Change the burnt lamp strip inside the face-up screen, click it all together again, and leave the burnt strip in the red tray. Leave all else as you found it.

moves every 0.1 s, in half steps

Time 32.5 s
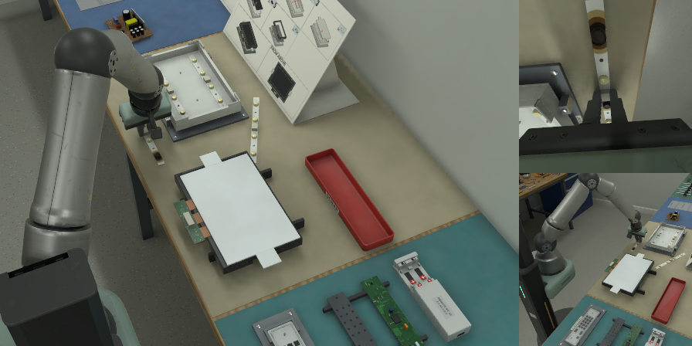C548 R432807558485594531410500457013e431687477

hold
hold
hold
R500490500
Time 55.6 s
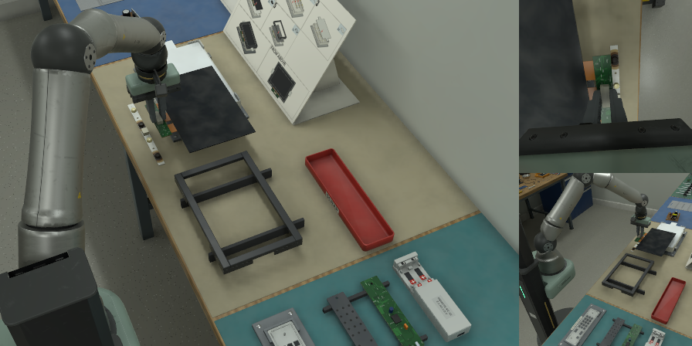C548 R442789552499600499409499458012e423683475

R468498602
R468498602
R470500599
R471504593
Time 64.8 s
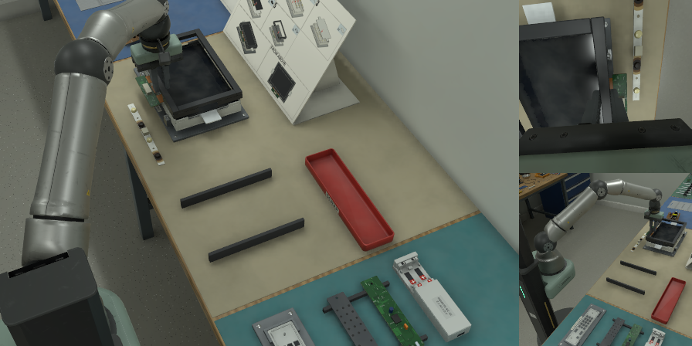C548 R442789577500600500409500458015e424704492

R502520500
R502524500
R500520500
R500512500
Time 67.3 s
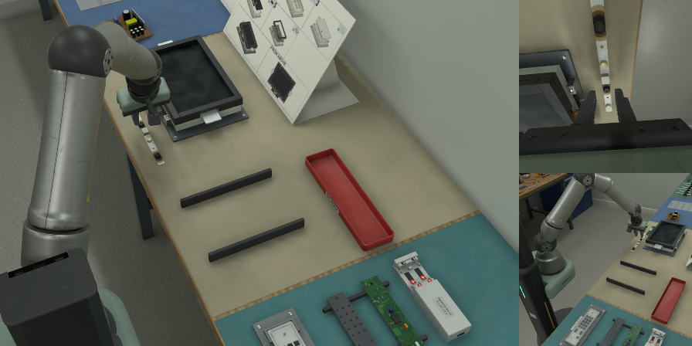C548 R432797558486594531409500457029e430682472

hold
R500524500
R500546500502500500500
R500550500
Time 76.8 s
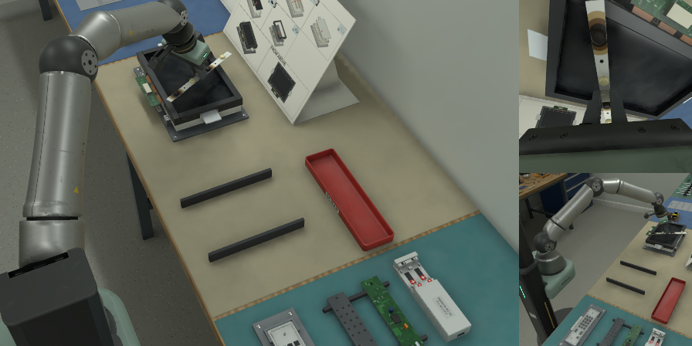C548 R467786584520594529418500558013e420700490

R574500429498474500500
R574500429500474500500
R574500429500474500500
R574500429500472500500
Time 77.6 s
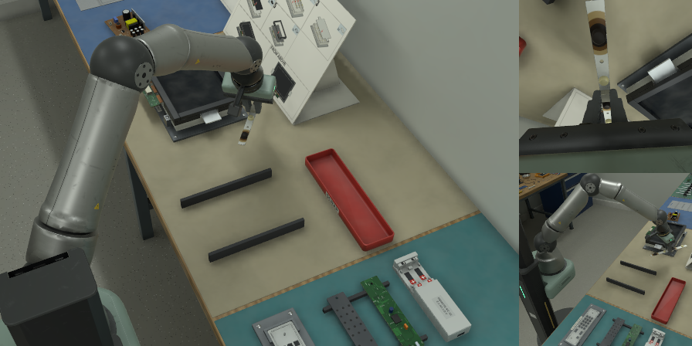C548 R500785553507594534402500521013e448686470

R574502427500472500500
R576502429500472500500e555500460
R574500429500472500500e552506464
R574500429500472500500
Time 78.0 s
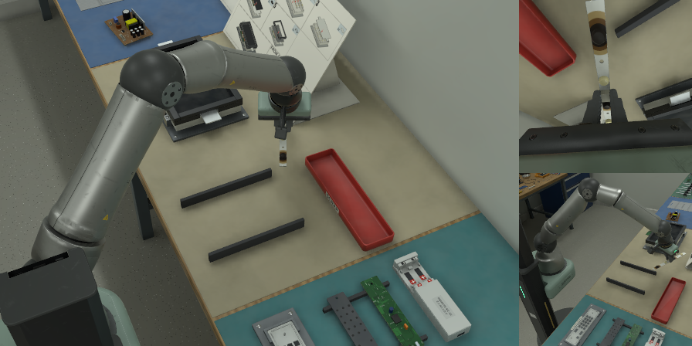C548 R516786537500594534400500499013e461686461

R574500429500474500500
R576500429500474500500
R574500429500472500500
R574502427500472500500
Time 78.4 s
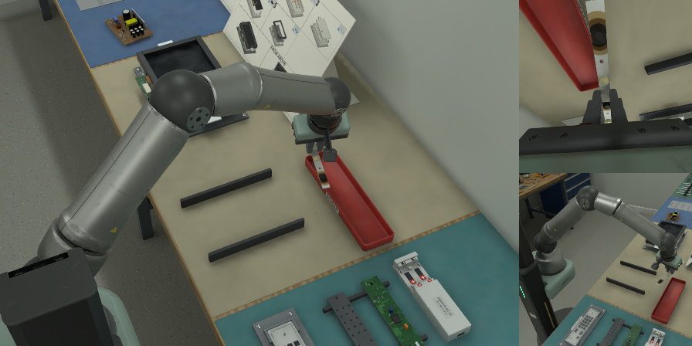C548 R533785521492594533402500478013e473690453

R574504429500474500500
R570510432500476500500
R555526448500482498500
R538542464500488498500
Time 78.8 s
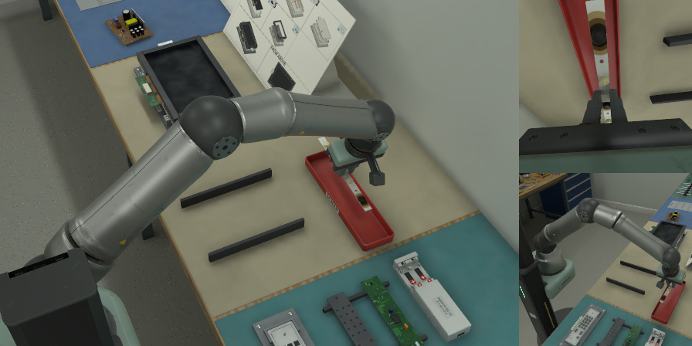C548 R548788506487594532408500461013e483697446

R519548483500494500500
R507542495
R500526500
hold
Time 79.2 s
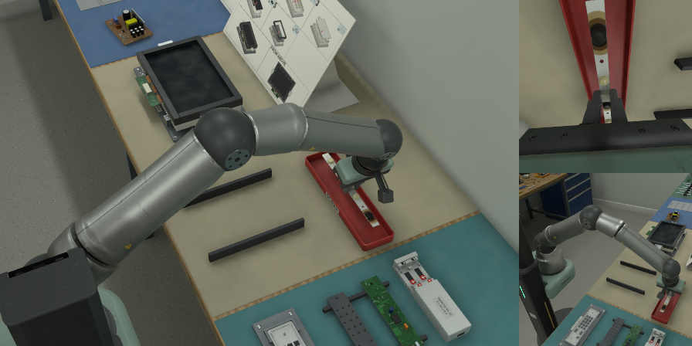C548 R550797504486594531409500459013e487702446

hold
hold
R498522502
R498542502
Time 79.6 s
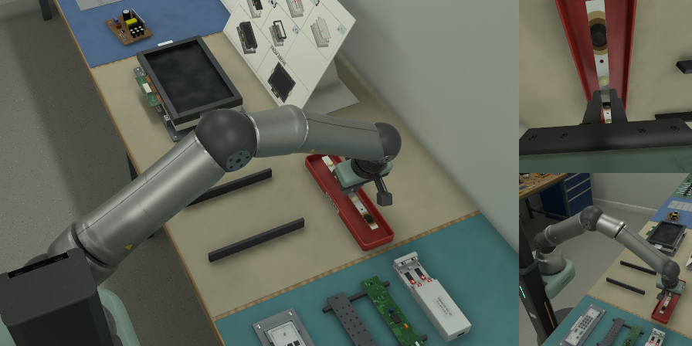C548 R550800504486594531409500459013e488703446

R498544500
R498530500
R500518500
hold
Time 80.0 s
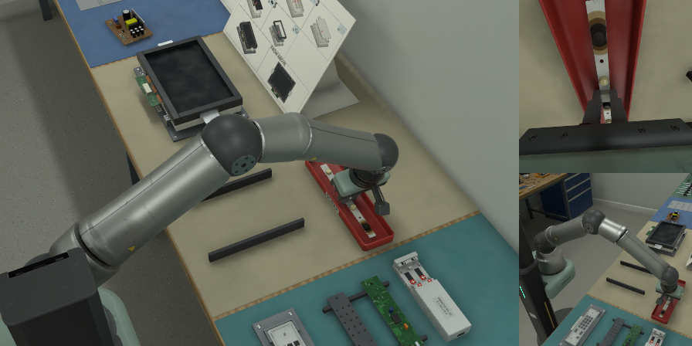C548 R550806504486594532409500459013e490706447

hold
hold
R500500500498500500516
hold
hold
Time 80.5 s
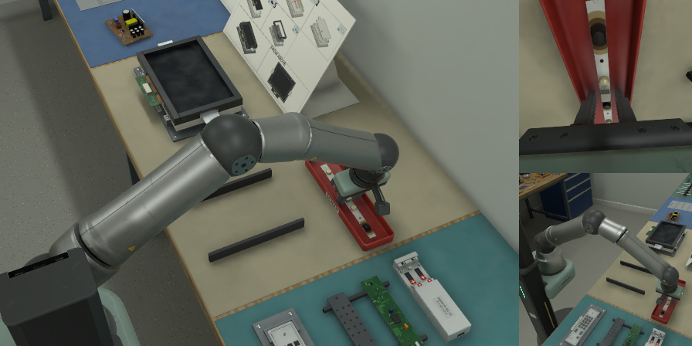C548 R550806504486594531409500459029e490706447

hold
R500496500
R500480500
R500460500
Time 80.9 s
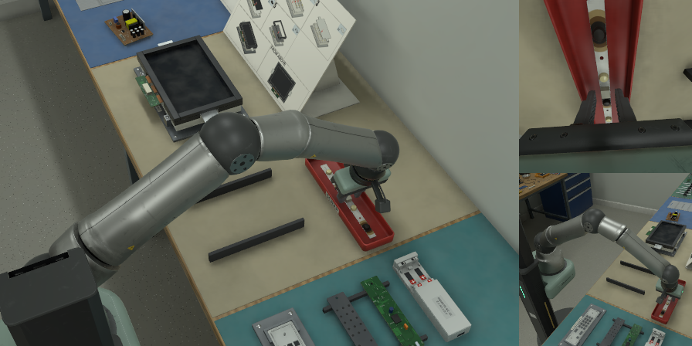C548 R550803504486594531409500459029e489705447

R500450500
R500450500
R496450501
R491454507
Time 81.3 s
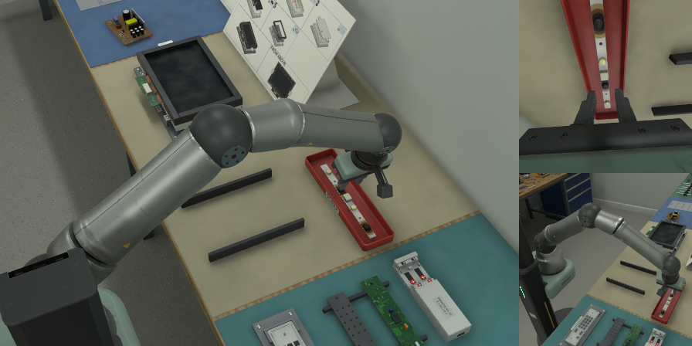C548 R549792504486594531409500459029e486700446

R468466521498500498500
R445480538496500497500
R425490549494500497500
R419498554492500497500
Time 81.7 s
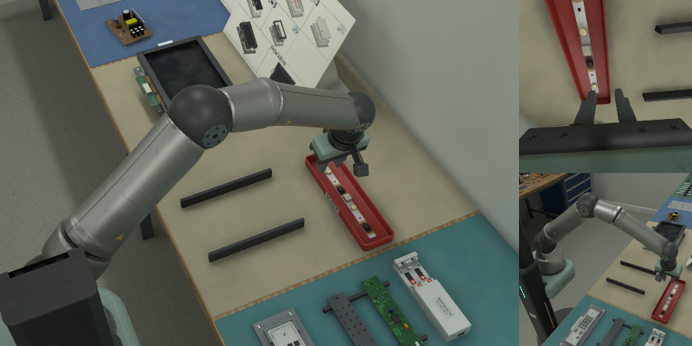C548 R536788513488595528409501459029e478693449

R414498559492498497500
R414500559492498497500
R412500559492500497500
R412498559492500497500
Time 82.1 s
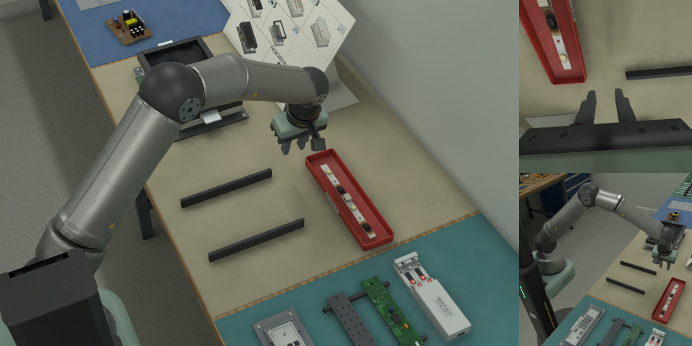C548 R517788526490597522409501458029e467688457

R414500559492500497500
R414500559492500497500
R414500559492500497500
R414500559492500497500
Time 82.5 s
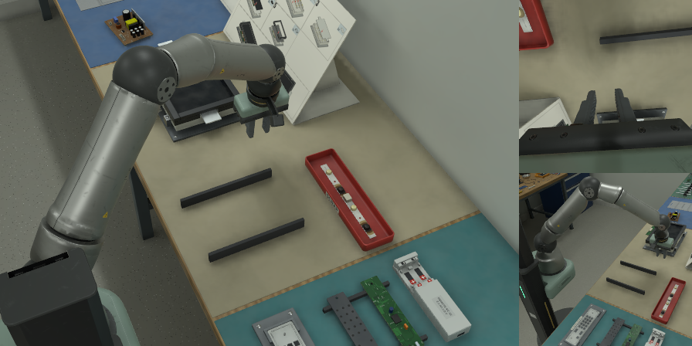C548 R498788539493598517409501458029e456686465

R414500559492500497500
R412500559492500497500
R412500559492498497500
R414500559492498497500
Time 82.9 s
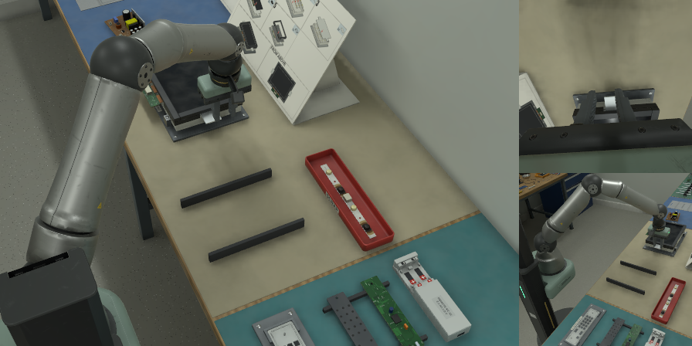C548 R478787553496599511409500458029e445688473

R414500559492500497500
R414500557492500497500
R414498559494500497500
R414500559494500497500
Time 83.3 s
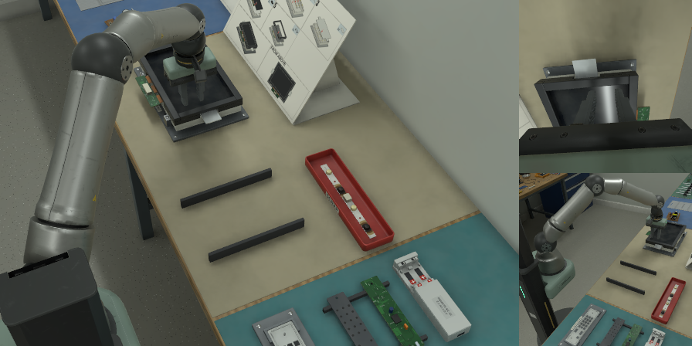C548 R459787566498600505409501458029e435693482

R414500557492500497500
R421500554492500497500
R439500543
R457500530498500500500
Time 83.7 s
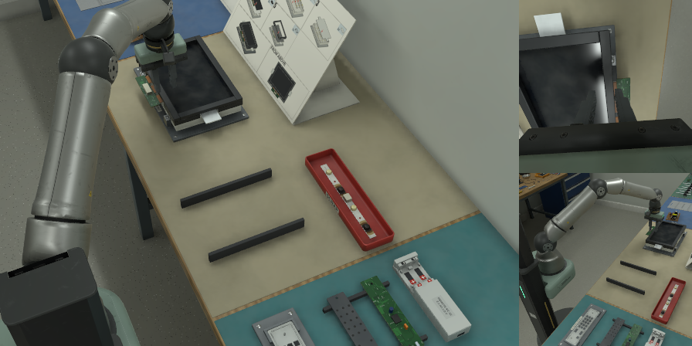C548 R444787576500600501409500458029e427701490

R477498515
hold
hold
hold
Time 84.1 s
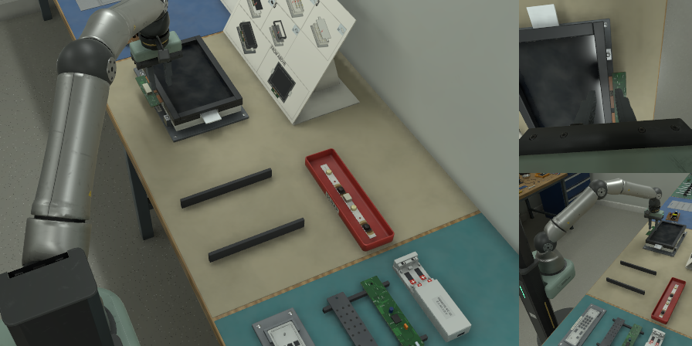C548 R442787577500600500409500458029e426703492

R502518500
R502534500
R500536500
R500526500
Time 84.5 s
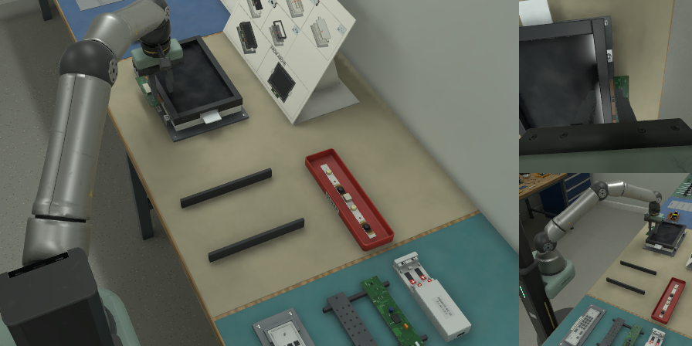C548 R442793577500600501409500458029e426705493

R500516500
hold
hold
R500500500498500500472
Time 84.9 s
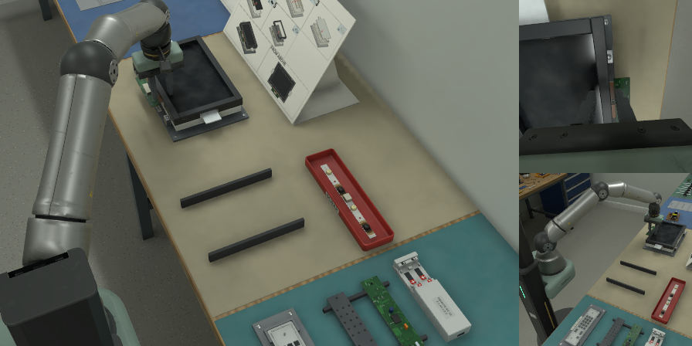C548 R442795577500600500409500458029e426706493

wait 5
R500498500
R500496500
hold
hold
R500496500500500500514
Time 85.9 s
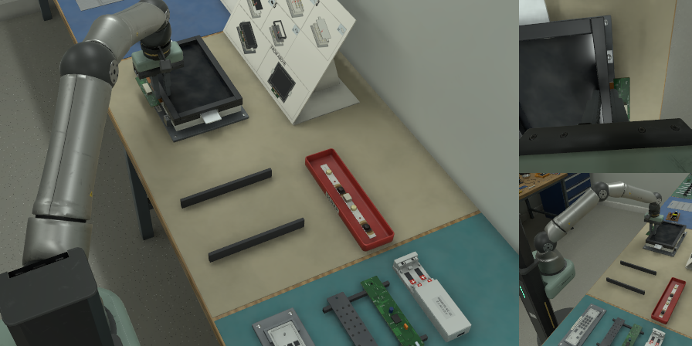C548 R442795577500600500409500458015e426706493

hold
hold
hold
R500488500
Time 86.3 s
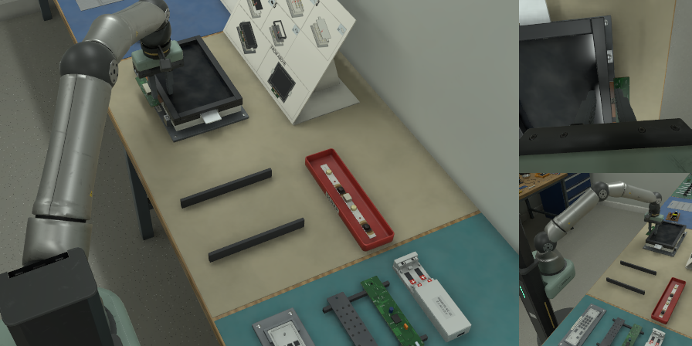C548 R442794577500600500409500458029e426706493

R500466500
R489444494500500500540
R472430485500500500540
R456422481500500500540
